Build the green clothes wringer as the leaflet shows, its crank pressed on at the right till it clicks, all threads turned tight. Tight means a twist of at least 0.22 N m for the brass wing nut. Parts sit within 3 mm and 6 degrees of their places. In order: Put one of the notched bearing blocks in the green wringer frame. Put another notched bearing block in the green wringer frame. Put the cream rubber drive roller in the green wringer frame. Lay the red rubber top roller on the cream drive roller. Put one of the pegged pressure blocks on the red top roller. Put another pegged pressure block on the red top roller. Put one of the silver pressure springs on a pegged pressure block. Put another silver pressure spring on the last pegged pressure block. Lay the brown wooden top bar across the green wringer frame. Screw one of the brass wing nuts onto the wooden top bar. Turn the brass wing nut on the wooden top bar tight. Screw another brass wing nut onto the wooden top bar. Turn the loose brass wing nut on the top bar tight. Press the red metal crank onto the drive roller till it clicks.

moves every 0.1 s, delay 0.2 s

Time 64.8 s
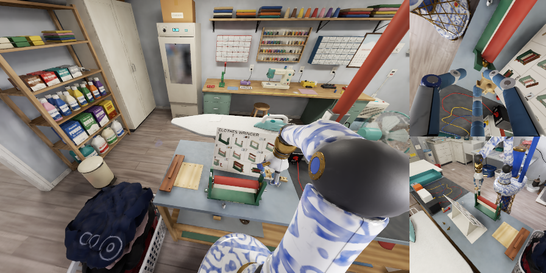C539 R576636344501600501513499599035t500467647i519510652m480510652e552536277

hold
hold
R501504500500501501500
R501508500500501502500
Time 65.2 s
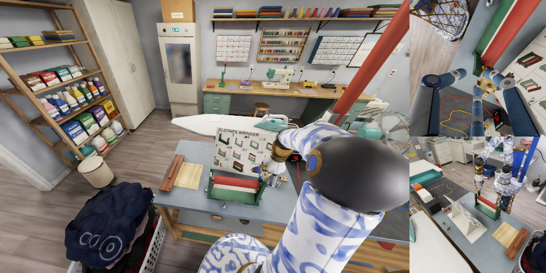C539 R576639344500600501513499599035t500467647i519510652m480510652e552536277

R501510500
R500510500
R500510500
R500509500
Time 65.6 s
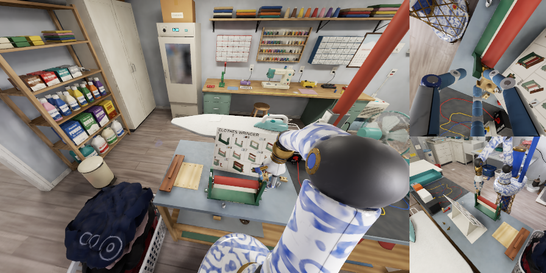C539 R576642344498600501514499599035t500467647i519510652m480510652e553537279

R500505500
hold
hold
R500507500
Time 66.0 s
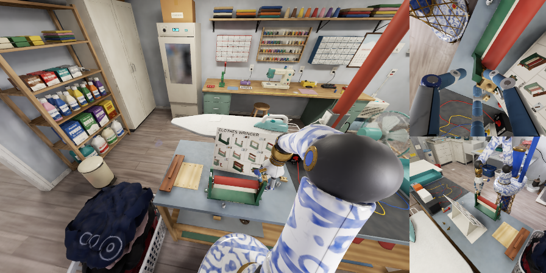C539 R576645344498600501514499599035t500467647i519510652m480510652e553538281

R500514500
R501517501
R501515501
R500513500
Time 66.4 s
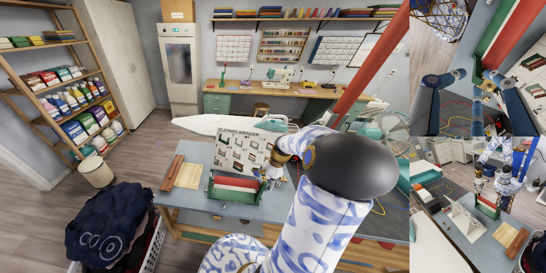C539 R576649344498600501514499599035t500467647i519510652m480510652e554539283

R500510500
hold
R500501500
hold
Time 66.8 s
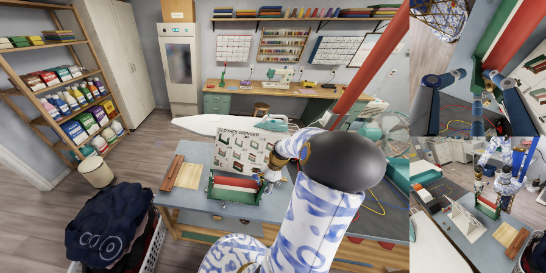C539 R576654345498600501514499599035t500467647i519510652m480510652e555540286

hold
Ri505503499m496503499
hold
Ri504503499m496503499
Ri504503499m496503499
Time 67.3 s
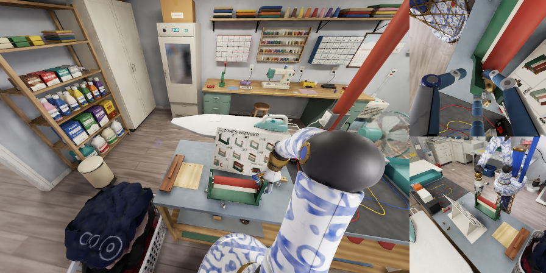C539 R576654345498600501514499599039t500467647i522512651m478512651e555540286

Ri504503499m496503499
Ri504503499m496502499
Ri504503499m497502499
Ri502502498m499501498
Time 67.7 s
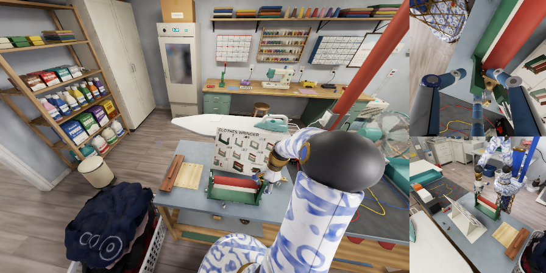C539 R576654345498600501514499599045t500467647i526514650m474515650e555540286

Ri501501498m500500498
Ri499499498m501499498
Ri498499498
hold
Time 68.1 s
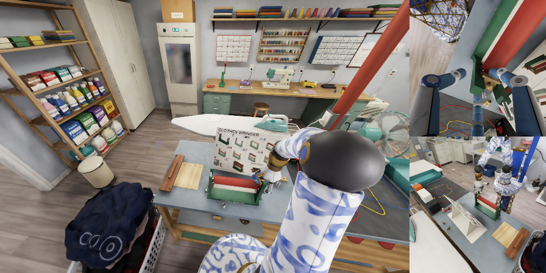C539 R576654345498600501514499599046t500467647i526515647m474515647e555540286

R500498500i502501500m498502500
R500488500i503501500
R500476500500499500500
R501466501500494500500
R505462502500487500500
R513466507500481499500
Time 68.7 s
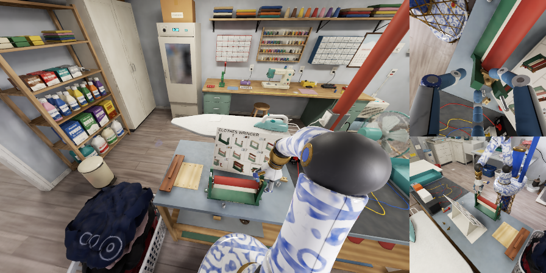C539 R576648345498600501513499599049t500467647i528516647m472517647e554538281

R523475513500476499500
R536490520500471500500
R546504525500467500500
R552516528500463499500
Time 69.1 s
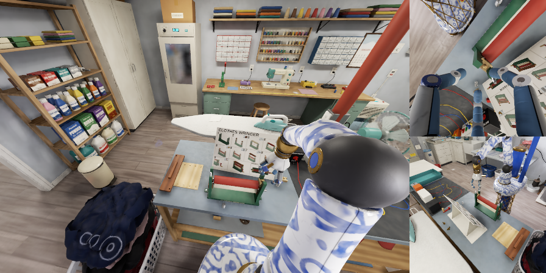C539 R583635349499600501483498599050t500467647i529516647m472517647e557539282

R554523530501460499500
R555527530501459499500
R555527529501459499500
R555529529501460498500
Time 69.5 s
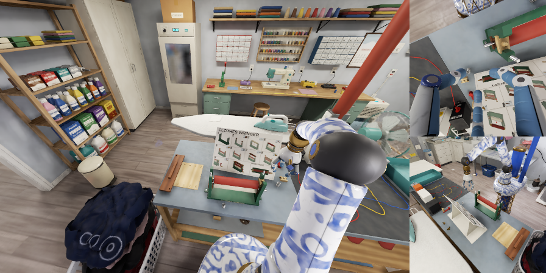C539 R607643362499600500430499571050t500467647i529516647m472517647e571550296

R553533528501464499500
R549539526501475499500
R544544524501486499500
R533548519
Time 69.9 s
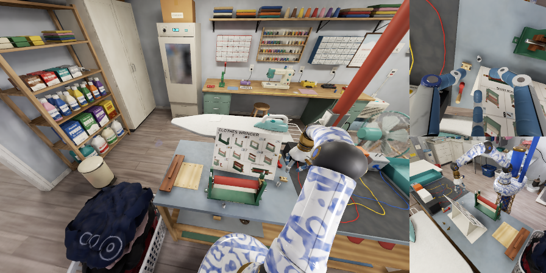C539 R626654372499600499405499532050t500467647i529516647m472517647e588571308

R524549513
R513541508502500499500
R505530504
R501516502501500499500
